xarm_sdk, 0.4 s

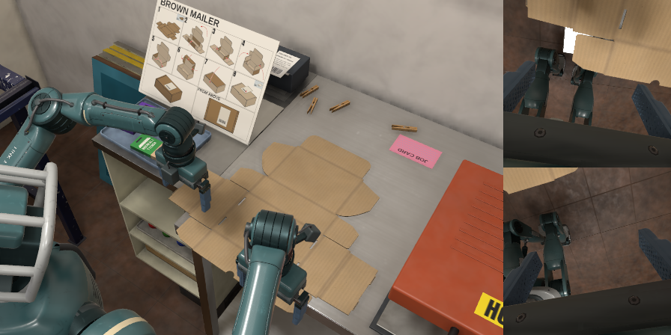R 303 -373 192, 0 0 -100, 0 -100 0, 110. L 414 -50 139, 0 0 -100, 0 -100 0, 110. Base. Camera -59 -623 1041, 52 42 -75, 62 -78 0
right.set_servo_cartesian([303.2, -373.3, 192.4, -180.0, 0.0, 0.0])
right.set_gripper_position(850)
left.set_servo_cartesian([413.7, -50.5, 139.2, -180.0, 0.0, 0.0])
left.set_gripper_position(850)
base.move(0.0, 0.0, 0.0)

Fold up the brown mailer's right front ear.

right.set_servo_cartesian([303.0, -373.0, 192.7, -180.0, 0.0, 0.0])
left.set_servo_cartesian([413.6, -50.1, 139.3, -180.0, 0.0, 0.0])
base.move(28.7, -48.8, -0.9)
